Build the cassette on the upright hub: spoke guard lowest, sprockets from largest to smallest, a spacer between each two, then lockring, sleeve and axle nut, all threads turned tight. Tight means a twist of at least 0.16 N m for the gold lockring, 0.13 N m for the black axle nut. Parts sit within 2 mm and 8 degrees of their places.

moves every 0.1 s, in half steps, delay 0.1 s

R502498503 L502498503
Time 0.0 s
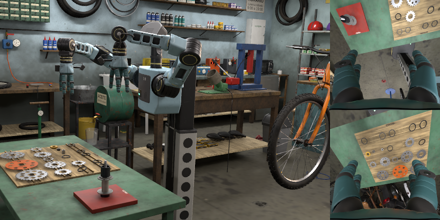C510 R380564726500600500536500407112t519434631i519566631m481566631r481434631e409522796 L452550658500600500464500593112t519566631i519434631m481434631r481566631e527510666

R502494503 L502492503
R502480503e501484497 L502478503e497480499
R502460503e501464497 L502460503e497462499
R502446503e501448497 L502446503e497446499
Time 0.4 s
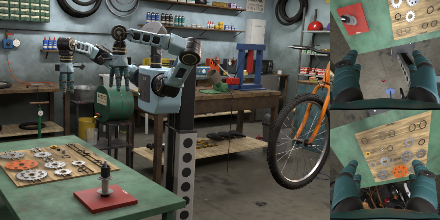C510 R380561726500600500536500407112t519434631i519566631m481566631r481434631e409520796 L452547658500600500464500593112t519566631i519434631m481434631r481566631e527507667

R502442503e501446497 L502444503e497444499
R502452503e499450498 L502452503e497448499
R502468503 L501468502
hold
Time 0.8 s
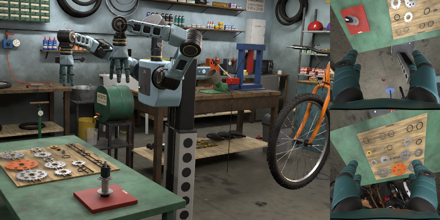C510 R380553726500600500536500407112t519434631i519566631m481566631r481434631e409511796 L452539658500600500464500593112t519566631i519434631m481434631r481566631e527499666

hold
hold
hold
hold
B500500505
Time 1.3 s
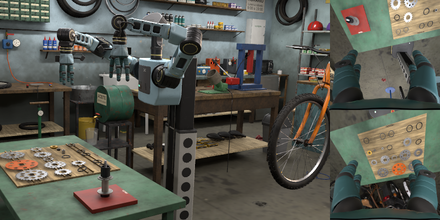C510 R380552726500600500536500407112t519434631i519566631m481566631r481434631e409511796 L452538658500600500464500593112t519566631i519434631m481434631r481566631e527498666

B499500516
L502498503 B498500531
B497500544
R504498502 B496500555
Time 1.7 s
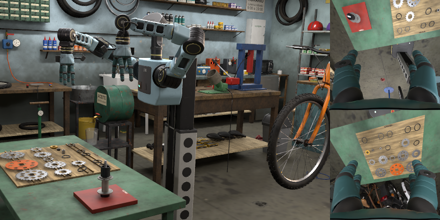C510 R385552717500600500544500410112t519434631i519566631m481566631r481434631e408511789 L462538655500600500456500590112t519566631i519434631m481434631r481566631e536499669

B496500565
B495500572
B495500577
B495500578
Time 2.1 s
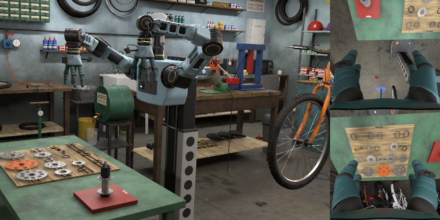C510 R398552698500600500558500419112t519434631i519566631m481566631r481434631e410511771 L485538651500600500442500581112t519566631i519434631m481434631r481566631e559498679

B495500577
B495500573
B496500567
B496500558
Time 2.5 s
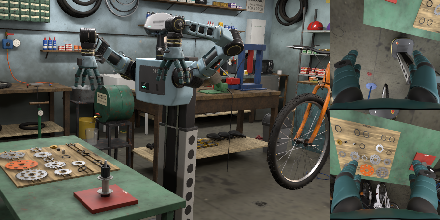C510 R420552679500600500575500434112t519434631i519566631m481566631r481434631e415511752 L515538651500600500425500566112t519566631i519434631m481434631r481566631e580498695

B497500547
B498500534
B499500520
B499500509
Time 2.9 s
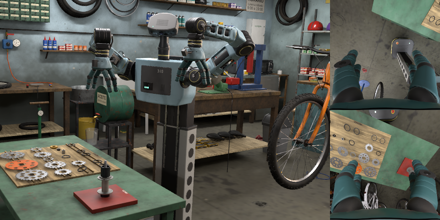C510 R434552670500600500582500443112t519434631i519566631m481566631r481434631e419511744 L532538655500600500418500557112t519566631i519434631m481434631r481566631e589498704

B500500510
B501500522
B502499537
B503498550
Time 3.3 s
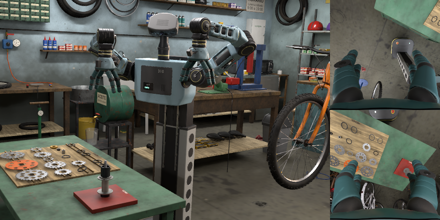C510 R438553667500600500585500447112t519434631i519566631m481566631r481434631e421511738 L537538656500600500415500552112t519566631i519434631m481434631r481566631e593498709

B504497560
B504497568
B504497574
B504497578
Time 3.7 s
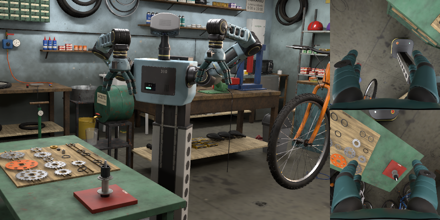C510 R458552655500600500593500464112t519434631i519566631m481566631r481434631e428511722 L557538663500600500407500536112t519566631i519434631m481434631r481566631e603498726

B504497578
B504498575
B504498570
B504498562
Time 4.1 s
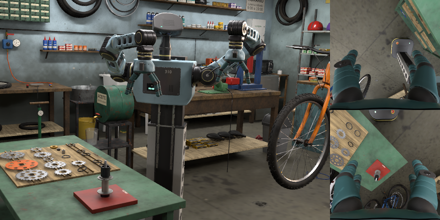C510 R485552648500600500599500485112t519434631i519566631m481566631r481434631e441511706 L580538677500600500401500515112t519566631i519434631m481434631r481566631e611498748

B503498552
B502498541
B501498528
B500499513
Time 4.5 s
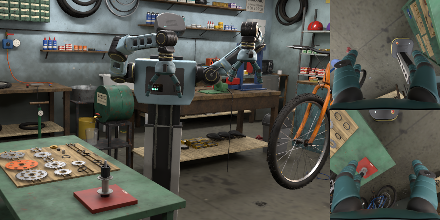C510 R503552645500600500600500499112t519434631i519566631m481566631r481434631e449511698 L593538688500600500400500501112t519566631i519434631m481434631r481566631e612498761

B500499508
B501497516
B502494530
B503492544
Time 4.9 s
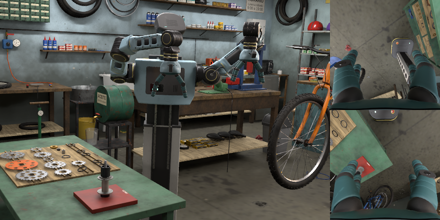C510 R509552645500600500600500505112t519434631i519566631m481566631r481434631e452511695 L596538693500600500400500495112t519566631i519434631m481434631r481566631e612498766

B504490555
B505488565
B505486572
B506485577
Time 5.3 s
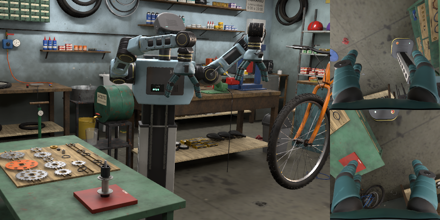C510 R525552646500600500598500520112t519434631i519566631m481566631r481434631e463511686 L604538707500600500402500480112t519566631i519434631m481434631r481566631e607498784

B506485578
B506486577
B505487573
B504488566
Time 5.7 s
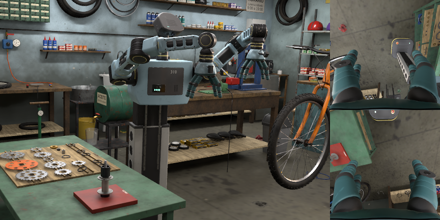C510 R547552652500600500591500541112t519434631i519566631m481566631r481434631e478511677 L611538728500600500409500458112t519566631i519434631m481434631r481566631e597498805

B504489557
B503491546
B502494533
B501497518
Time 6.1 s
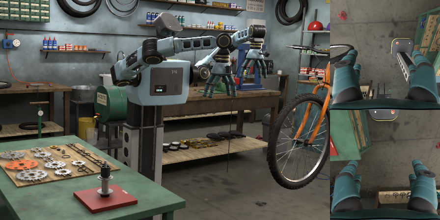C510 R562552660500600500583500555112t519434631i519566631m481566631r481434631e488511674 L613538745500600500417500445112t519566631i519434631m481434631r481566631e588498817

hold
hold
hold
hold
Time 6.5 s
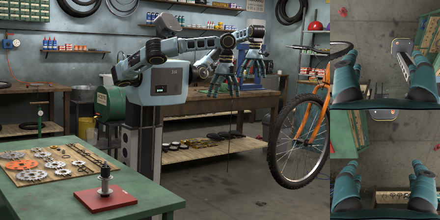C510 R564552661500600500582500557112t519434631i519566631m481566631r481434631e489511673 L613538747500600500418500443112t519566631i519434631m481434631r481566631e588498818

hold
R493500497500498500500
R487504487502494499500
R476508472504488500500
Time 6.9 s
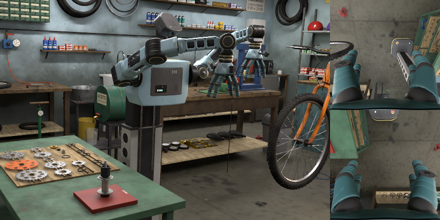C510 R563553660500600500582500558112t519434631i519566631m481566631r481434631e488511673 L613538747500600500418500443112t519566631i519434631m481434631r481566631e588498818

R462516453507480500500
R446524432511472498500
R428534415512464497500
R410544400516456495500
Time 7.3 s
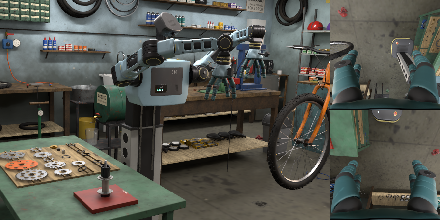C510 R557556652500600505575497567112t519434631i519566631m481566631r481434631e482514666 L613538747500600500418500443112t519566631i519434631m481434631r481566631e588498818

R389558392518448494500
R368570388519442493500e405542442
R346586389522436489500e391548446
R324598395521432485500
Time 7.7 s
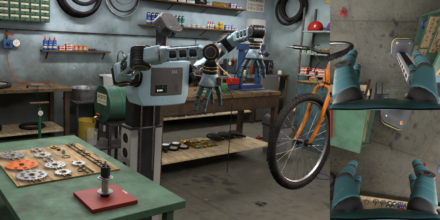C510 R539565634501599515551487585112t519434631i519566631m481566631r481434631e466521656 L613538747500600500418500443112t519566631i519434631m481434631r481566631e588498818

R303608408523428480500
R284618426523426477500
R268624447523424472500
R255628471523422468500e343566514
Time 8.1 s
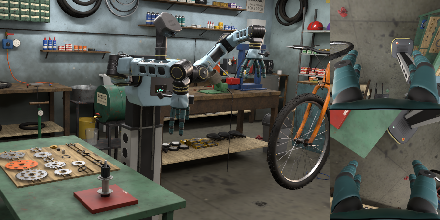C510 R507584619504596529510470595112t519434631i519566631m481566631r481434631e441532651 L613538747500600500418500443112t519566631i519434631m481434631r481566631e588499818

R239626495520426463500e336556537
R225620510514440461500
R211608516504466463500
R203594521493488465500
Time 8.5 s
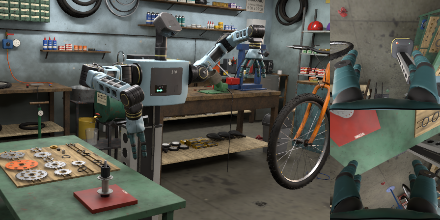C510 R463605618510590542466463587112t519434631i519566631m481566631r481434631e413542660 L613538746500600500418500443112t519566631i519434631m481434631r481566631e588499818

R199578534484504470500
R204564557478510476500
R215552584475512485500
R231538607473510493500
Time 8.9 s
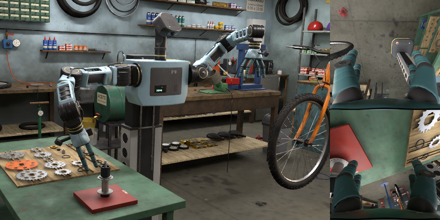C510 R414618624527590534461477589112t519434631i519566631m481566631r481434631e391545680 L612538746500600500418500443112t519566631i519434631m481434631r481566631e588498817

R253524624472508500500
R279512634474506504500
R308502635476506507500
R337496629480504510500
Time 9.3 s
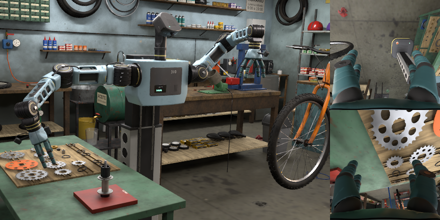C510 R373623644530594519466492594112t519434631i519566631m481566631r481434631e381542702 L612538747500600500418500443112t519566631i519434631m481434631r481566631e588498817

R368492618486504511500
R397490601490502511500
R426490579492502510500
R453492554
